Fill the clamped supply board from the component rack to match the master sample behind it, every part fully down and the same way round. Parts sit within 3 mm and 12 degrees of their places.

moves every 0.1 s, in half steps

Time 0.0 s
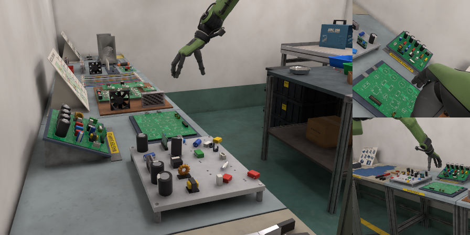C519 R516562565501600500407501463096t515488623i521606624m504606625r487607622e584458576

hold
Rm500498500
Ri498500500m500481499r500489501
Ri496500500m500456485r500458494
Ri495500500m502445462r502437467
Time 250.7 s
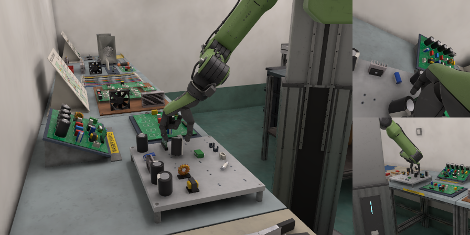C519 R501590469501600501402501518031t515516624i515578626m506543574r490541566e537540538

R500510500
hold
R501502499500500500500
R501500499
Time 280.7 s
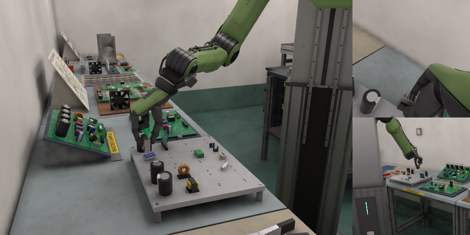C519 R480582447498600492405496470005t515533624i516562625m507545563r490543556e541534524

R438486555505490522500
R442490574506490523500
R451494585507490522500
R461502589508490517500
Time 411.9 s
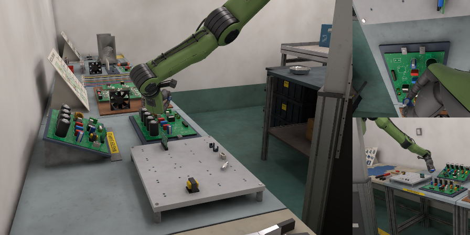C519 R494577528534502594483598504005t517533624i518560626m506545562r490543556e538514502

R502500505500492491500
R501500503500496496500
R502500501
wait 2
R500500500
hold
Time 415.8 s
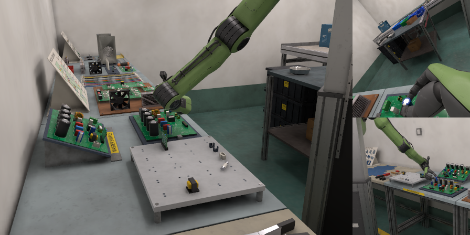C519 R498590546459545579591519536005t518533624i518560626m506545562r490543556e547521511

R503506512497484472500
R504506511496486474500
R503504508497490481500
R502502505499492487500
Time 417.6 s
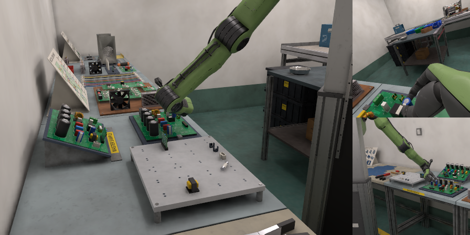C519 R500596548464561571589500546005t518533624i518560626m506545562r490543556e547521508

hold
R500500500
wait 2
R500504500
R500516500e500516500
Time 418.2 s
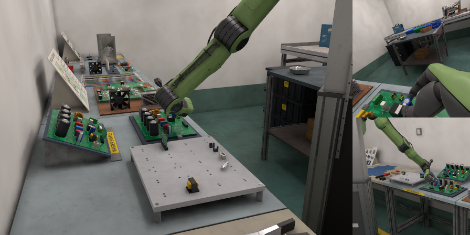C519 R500596548464561571589500545005t518533624i518560626m506545562r490543556e546521507

R501528498e500530500
R500532500e499534502
R498520499
hold
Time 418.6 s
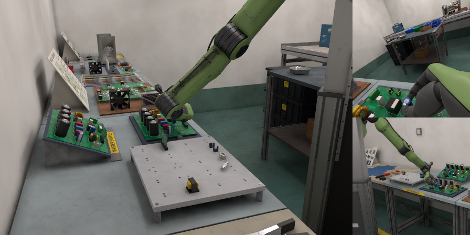C519 R500602548464561571589500545005t518533624i518560626m506545562r490543556e546526508

hold
hold
hold
hold
R499502502
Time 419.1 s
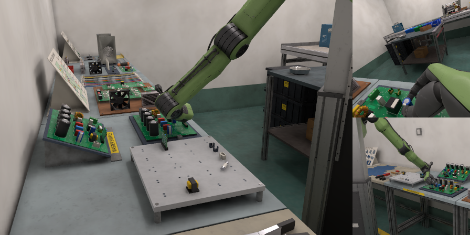C519 R500602548464561570589500545005t518533624i518560626m506545562r490543556e546526507

hold
hold
R500500500
R500502500
hold
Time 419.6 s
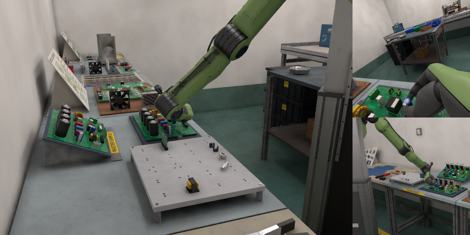C519 R500602548464561571589500545005t518533624i518560626m506545562r490543556e546527508

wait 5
R501500498500500500500
R503502499
hold
hold
hold
hold
R500502500
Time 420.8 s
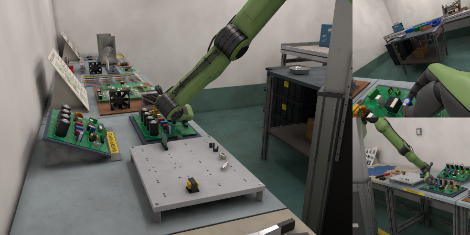C519 R500602548464561570589500545005t518533624i518560626m506545562r490543556e546527507

R500504500
R500506500e501508503
R498508499
R498506499
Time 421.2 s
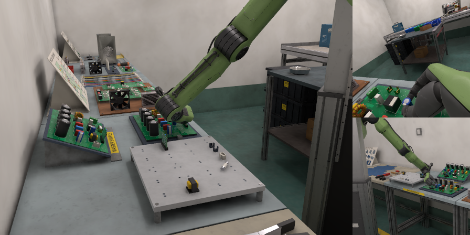C519 R500604548464562570589500545005t518533624i518560626m506545562r490543556e546528507

R498502499
hold
R500502500
R500500500
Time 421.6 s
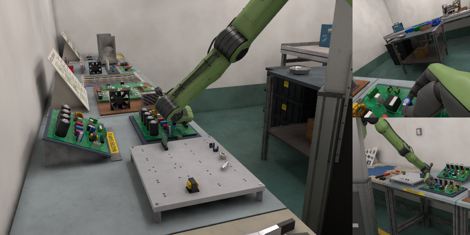C519 R500604548464561571589500545005t518533624i518560626m506545562r490543556e546528507

hold
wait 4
R500502500
R500504500
hold
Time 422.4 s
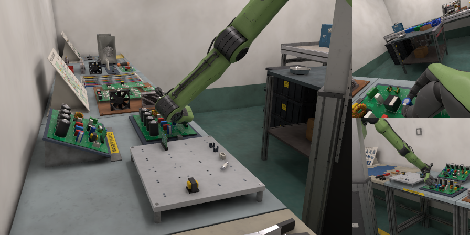C519 R500604548464561571589500545005t518533624i518559626m506545562r490543556e546528507

R500504500
hold
hold
R500500500
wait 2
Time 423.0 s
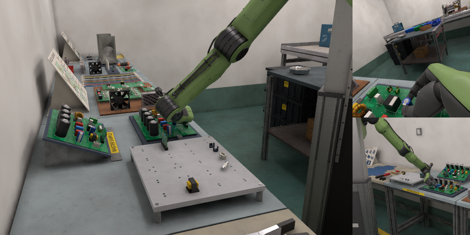C519 R500604548464561571589500545005t518533624i518559626m506545562r490543556e546529508

hold
hold
Rt501511497i500488496
R499500502t500501500i500499500
R499498502t500499500i500501500
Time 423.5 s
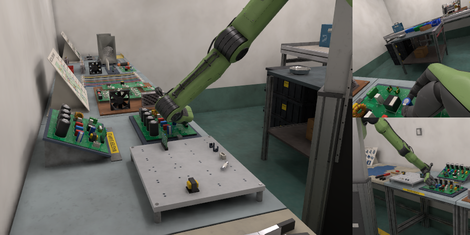C519 R500604548464561571589500545006t518532625i518560626m506545562r490543556e546528508

R500496500502500501500t500498500i500503500
R498492499t500497500i500503500
R498486499504500502500t500495500i500506500m500499502r500499502
R500478500507500503500t499496500i499505500m500499507r500499505
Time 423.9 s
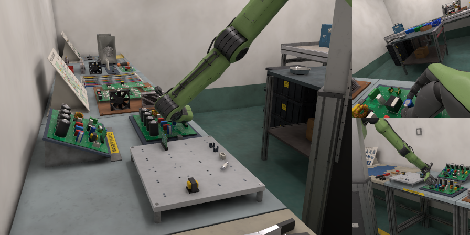C519 R500602548464560571589500545011t518528625i518564626m506545563r490543556e547529509

R503474499509500504500t498498499i498503499m500499508r500499505
R503482499m500499507r500499505
Rt498500500i498500500m500500505r500499505
R500498500i499500500m500500502r500499505
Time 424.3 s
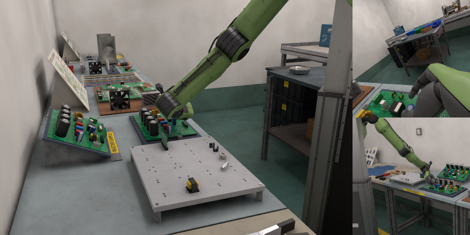C519 R500599548463556574589500545014t516526624i516568625m507543572r490541563e548529512

Rm500500502
R500498500
R500490500e500490500
R500474500e500474500
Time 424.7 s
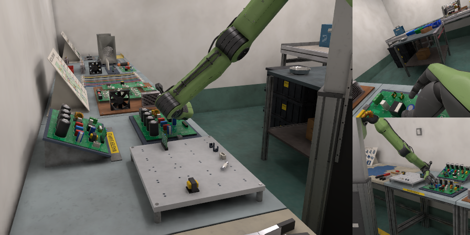C519 R500598548463556574589499545014t515526625i515567625m507543573r490541566e548528512

R500458500e502460501
R503454499e502456501
R503462499e501460498
R502480501m500500501
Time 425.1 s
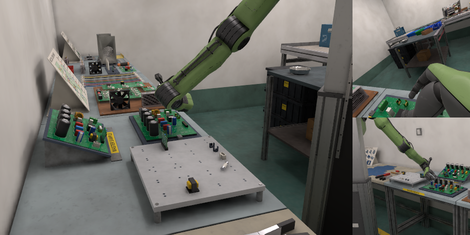C519 R500589548463556574589500545014t515526625i515567625m507543574r490541566e548520512

R500494500
hold
hold
hold
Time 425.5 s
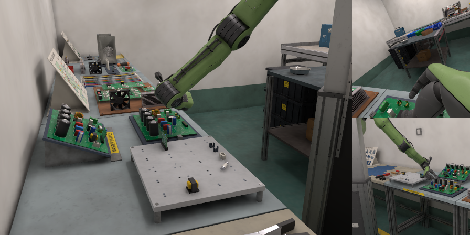C519 R500589548463556574589499545014t515526625i515567625m507543574r490541566e548519512

R499500493499502508500t500498500i500501500
R495500482497504516500t500494500i500506500
R489500471498506525500t500494500
R487498464497506531500
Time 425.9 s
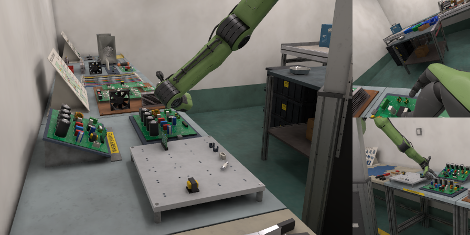C519 R498589545459553574590509543021t515522625i515572625m507543574r490541566e548520512

R490498458495508535500
R495498456495510535500
R500498456495512535500
R501498457495512535500
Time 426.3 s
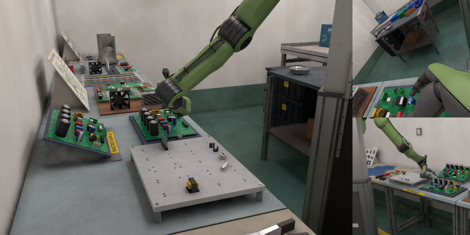C519 R497588536452544576587533536023t515520625i515573625m507543574r490541566e550521511

R506498457494514534500
R508498458494514533500
R510498458493516532500
R510496458493516532500
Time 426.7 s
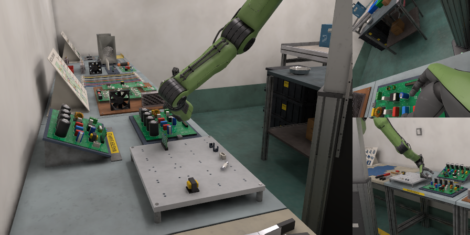C519 R498587527450535580580555526023t515520625i515573625m507543574r490541566e552522511

R512496457493516532500
R512496457491516531500
R513496455491518531500
R514496458489518530500
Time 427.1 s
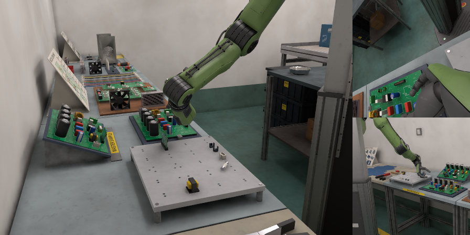C519 R501586518453528584567573513023t515520625i515573625m507543574r490541566e554524510

R516498459489518530500
R517498462489518530500
R514498463487518529500
R511498461487518529500
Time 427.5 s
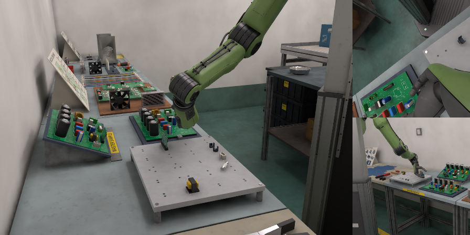C519 R504586510458526587550586499023t515520625i515573625m507543574r490541566e557525510

R511498459486518527500
R512498457484518526500
R514502458484518526500
R511504459482520527500
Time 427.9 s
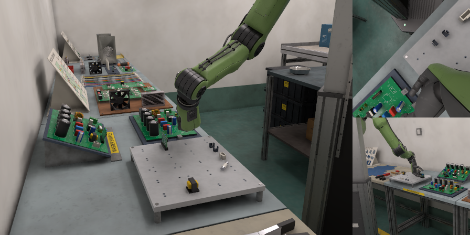C519 R507586501465528589532593483023t515520625i515573625m507543574r490541566e559527510

R509504460482520525500
R509502460481520524500
R507502459481518524500
R505502459479518523500
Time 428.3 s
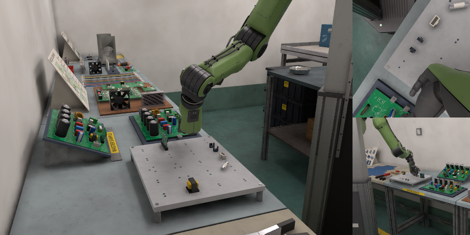C519 R509587493472535590511594467023t515520625i515573625m507543574r490541566e561528509

R505502459480520522500
R504502456478520521500
R505502454476520520500
R505502454476520520500
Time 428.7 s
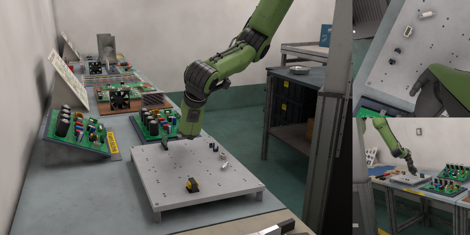C519 R510587484479545587491587452023t515520625i515573625m507543574r490541566e563529508

R503502453475520517500
R499500452475520517500
R497500453475520517500
R499502454473520517500
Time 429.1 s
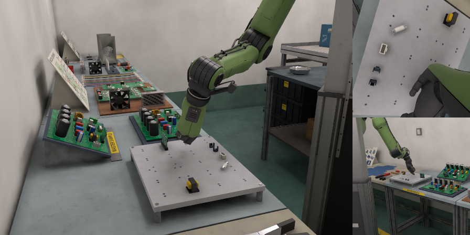C519 R510588474485558580472575441023t515520625i515573625m507543574r490541566e564530507

R500500454474520515500
R499498452472520514500
R496494450472520514500
R493494451473520512500
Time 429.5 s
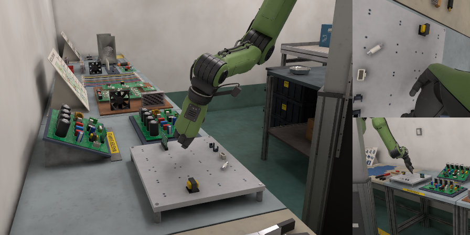C519 R510588463489571569455559433023t515520625i515573625m507543574r490541566e566530506

R494494454471520511500
R494496454471520511500
R498496455470520509500
R498496455470520509500
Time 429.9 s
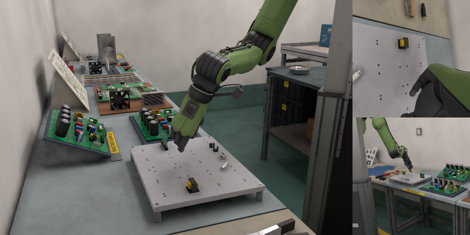C519 R508588453492583555441541430023t515520625i515573625m507543574r490541566e566531504

R496494455471520507500
R494494454471520507500
R495494452469520506500
R499496454470520504500
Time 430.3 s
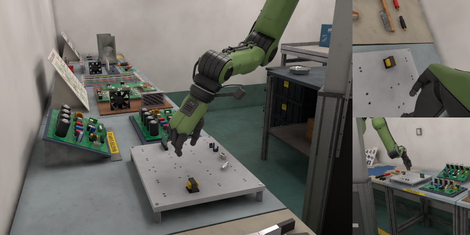C519 R508587443495593537430523433023t515520625i515573625m507543574r490541566e567531503

R500496456469520502500
R499496458469520502500
R500498461470520500500
R502500461470520498500
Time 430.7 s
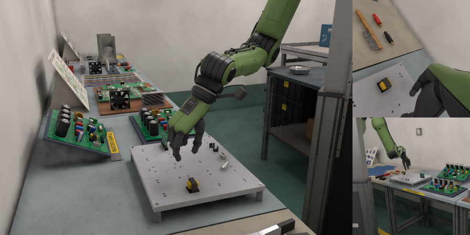C519 R507586433498599516420508441023t515520625i515573625m507543574r490541566e569532502

R503500462471522496500
R505500463469522495500
R508504466470522493500
R508508473473522492500
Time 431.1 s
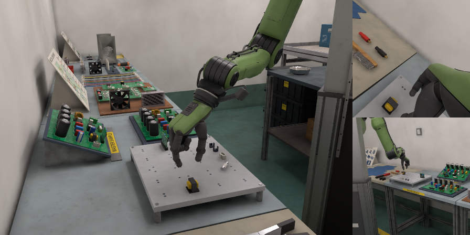C519 R509587425503600495412500453023t515520625i515573625m507543574r490541566e571533500

R507510479477520492500
R507510484482518492500
R506508487485514494500
R504504491491508496500
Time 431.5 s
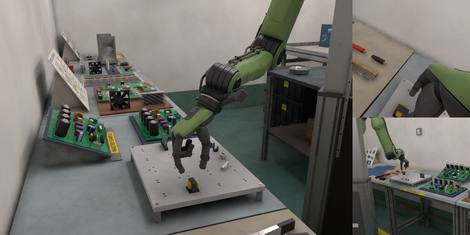C519 R510588420507598480406499465023t515520625i515573625m507543574r490541566e572533499

R503502497495504498500
hold
R500500500500500500500
hold
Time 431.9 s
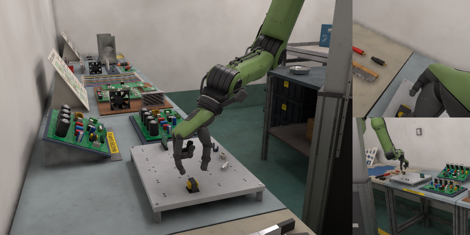C519 R510589420507597478406500467023t515520625i515573625m507543574r490541566e573533500

hold
R500504500
R500510500
R497518501
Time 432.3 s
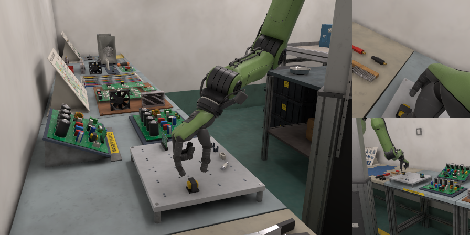C519 R510590420507597478406500467023t515520625i515573625m507543574r490541566e573533499

R497522501
R497524501
R498522499501498498500
R500520500
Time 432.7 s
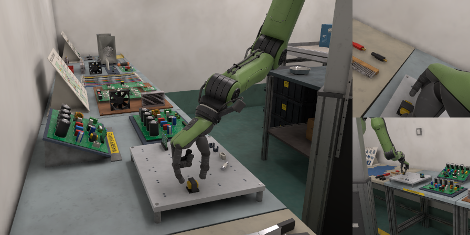C519 R510595420508597479406500466023t515520625i515573625m507543574r490541566e573533498

R500516500
R498514499
R497510497
hold
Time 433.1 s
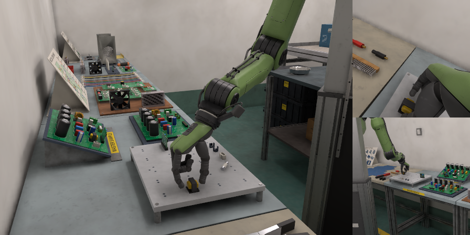C519 R510598420508597478406501466023t515520625i515573625m507543574r490541566e573533496

hold
hold
R504502502t500507500i500495500
R505502502
R504502502i500495500
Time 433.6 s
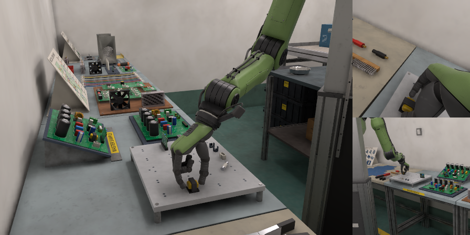C519 R510598420509597478406501466017t515525625i515570625m507543574r490541566e573533496

R501500503t500505500i500495500
Rt500505500i500495500
Rt500505500i500495500
Rt500504499i500495499
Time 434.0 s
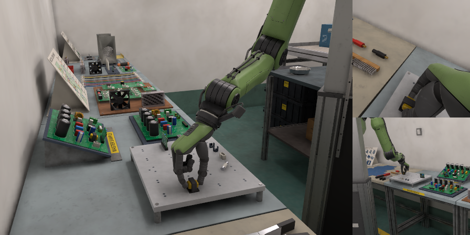C519 R510598420508597478406501466011t515529625i515566626m507543574r490541566e573533497

Rt501511496i502488496m500500497r500500498
R500502500t502518493i503481493r500500497
Rt502520493i503481493m500500497
Rt502520494m500500497r500500497
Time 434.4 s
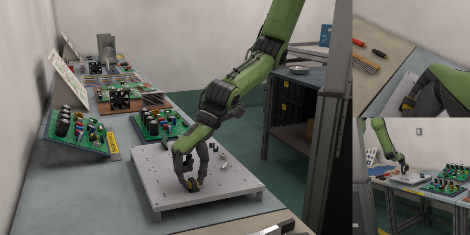C519 R510598420508597478406501466010t515529624i516565625m507543571r490541563e573533497

Rm500500497r500500497
Rm500500497
Rm500500497r500500497
hold
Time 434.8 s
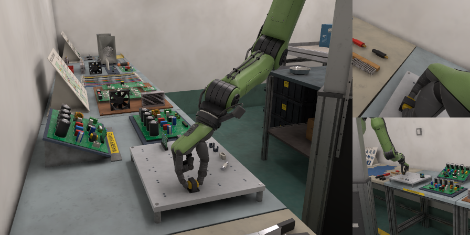C519 R510598420509597478406501466010t515529624i516565625m507543567r490541560e573533497

Rm500500497r500501497
R500498500
R502490501m500500497r500501498
R503482503
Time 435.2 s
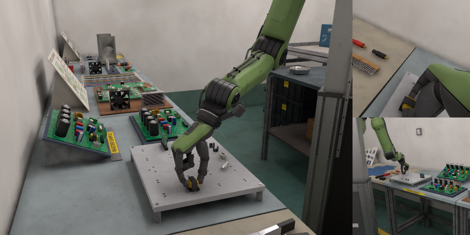C519 R510597420508597478406501466010t515529624i516565625m507543564r490542557e573533497

R503476508498498504500
R502472516494498508500m500501499r499501499
R502474536488496512500
R503476554485496515500
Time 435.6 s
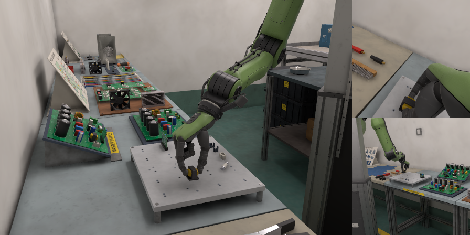C519 R510592425502596473407492464010t515529624i516565625m507544563r489543556e574533505

R502482571485496515500
R497486582488494512500
R493490591491494511500
R489490594494494508500
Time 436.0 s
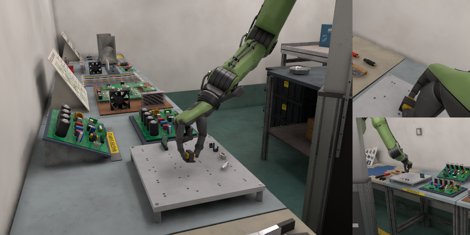C519 R509589442495594465410481462010t515529624i516565625m507544563r489543556e574528525

R488492593496492505500
R486494592498492504500
R487498590502492501500
R487500588504490500500
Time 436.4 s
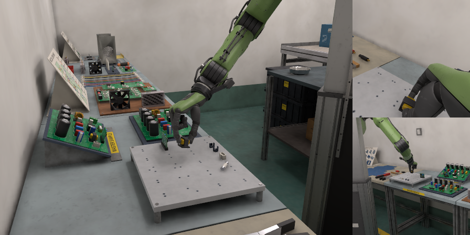C519 R507587462496594465412480456010t515529624i516565625m507544563r489543556e567516542

R491504590503490497500
R494504593504488495500
R499506596506488492500
R505508594504488491500
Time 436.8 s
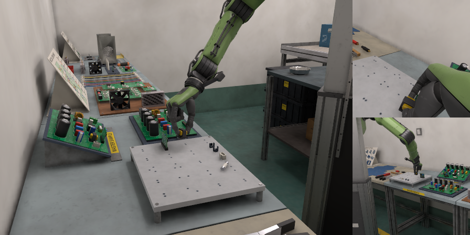C519 R506589481503595468416485448010t515529624i516565625m507544563r489543556e560502553

R512510593505490489500
R518512593506490487500
R523512593504492486500
R525514592504496486500
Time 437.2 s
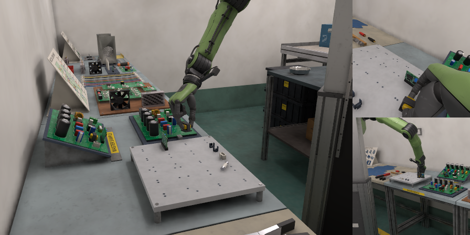C519 R510591501514595471419495442010t515529624i516565625m507544563r489543556e557492558

R523514591503500488500
R516514588504502491500
R508514582504506491500
R499518572505510493500
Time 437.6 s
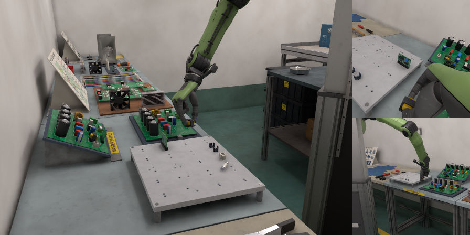C519 R513594518520594473417502445010t515529624i516565625m507544563r489543556e558489561

R491518566506514496500
R487514560507516499500
R481514557508516501500
R476514555507518503500
